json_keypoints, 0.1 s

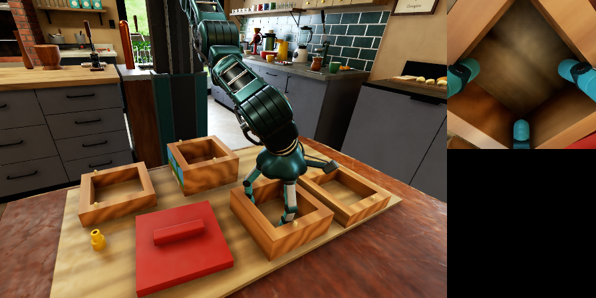R 597 10 58, 0 1 -100, 29 -96 -1, 88, tips 0 -55 154, 43 25 156, -44 26 156. Base. Camera 881 -261 400, -79 39 -48, 43 90 3
{"arm": {"points": [596.8, 9.3, 177.8, 581.5, 61.7, 58.1, 612.8, -41.3, 57.5], "thumb": [0.0, -54.9, 153.7], "index": [43.5, 25.1, 156.3], "middle": [-44.4, 25.6, 156.0]}, "base": [0.0, 0.0, 0.000]}

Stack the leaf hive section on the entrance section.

{"arm": {"points": [595.7, 9.6, 189.7, 571.5, 90.5, 70.1, 620.1, -70.1, 69.3], "thumb": [0.0, -95.7, 142.7], "index": [95.4, 55.1, 134.3], "middle": [-95.1, 55.4, 134.7]}}
